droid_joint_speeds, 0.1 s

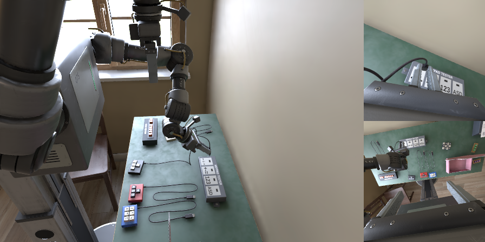R joints 152 9 -99 118 -55 53 -149, 316 -32 1372, 0 0 -100, 0 -100 0, 110. L joints 80 11 -128 109 -52 -70 7, 531 106 923, 75 -7 -66, 3 -99 14, 15. Torso joints 866. Camera 305 -591 1597, 13 80 -58, 99 -16 0

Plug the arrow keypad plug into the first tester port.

[0.00, 0.00, 0.00, 0.00, 0.00, 0.00, 0.00, 0.00, -0.18, -0.01, 0.06, -0.20, 0.08, -0.06, -0.48, 1.00, 0.001]
